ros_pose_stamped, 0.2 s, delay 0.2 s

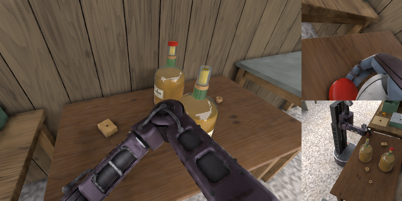R 357 156 719, 0 0 -100, 87 50 0, 42, tips 13 9 105, 21 64 105, 5 63 105, -8 34 50, -18 33 45. Base. Head -13 37. Camera 136 -21 1245, 78 -19 -60, -23 -97 0
pose: {position: {x: 0.3568, y: 0.1563, z: 0.7193}, orientation: {x: -0.501, y: -0.866, z: 0.000, w: 0.001}}
gripper: {position: 0.0416}
thumb: {thumb_x: 0.0126, thumb_y: 0.0093, thumb_z: 0.1046}
index: {index_x: 0.0205, index_y: 0.0640, index_z: 0.1052}
middle: {middle_x: 0.0054, middle_y: 0.0631, middle_z: 0.1052}
ring: {ring_x: -0.0081, ring_y: 0.0339, ring_z: 0.0499}
little: {little_x: -0.0178, little_y: 0.0331, little_z: 0.0448}
base: {forward: 0.0000, left: 0.0000, turn_left: 0.000}
head: {pan: -0.235, tilt: 0.643}

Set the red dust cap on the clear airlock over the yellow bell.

pose: {position: {x: 0.3679, y: 0.1258, z: 0.7835}, orientation: {x: -0.508, y: -0.861, z: 0.000, w: 0.001}}
gripper: {position: 0.0271}
thumb: {thumb_x: 0.0136, thumb_y: 0.0214, thumb_z: 0.1036}
index: {index_x: 0.0195, index_y: 0.0589, index_z: 0.1051}
middle: {middle_x: 0.0052, middle_y: 0.0568, middle_z: 0.1032}
ring: {ring_x: -0.0083, ring_y: 0.0349, ring_z: 0.0472}
little: {little_x: -0.0177, little_y: 0.0338, little_z: 0.0437}
base: {forward: 0.0002, left: 0.0000, turn_left: 0.001}
